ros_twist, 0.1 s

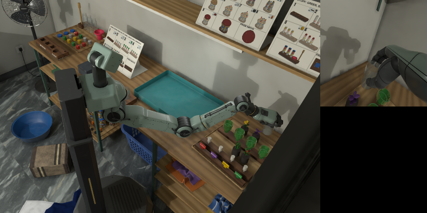R 929 -243 224, 45 4 -89, 68 -66 32, 54, tips 19 19 148, 31 93 150, 8 91 150, -13 51 67. Base. Camera -116 -1086 1400, 28 68 -68, 93 -36 3

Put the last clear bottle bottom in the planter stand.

twist: {linear: {x: -0.115, y: 0.194, z: 0.077}, angular: {x: -0.02, y: -0.04, z: 0.10}}
gripper: {position: 0.039}
thumb: {thumb_x: 0.000, thumb_y: 0.000, thumb_z: 0.000}
index: {index_x: 0.000, index_y: 0.000, index_z: 0.000}
middle: {middle_x: 0.000, middle_y: 0.000, middle_z: 0.000}
ring: {ring_x: 0.000, ring_y: 0.000, ring_z: 0.000}
cmd_vel: {linear: {x: 0.000, y: 0.000}, angular: {z: 0.00}}
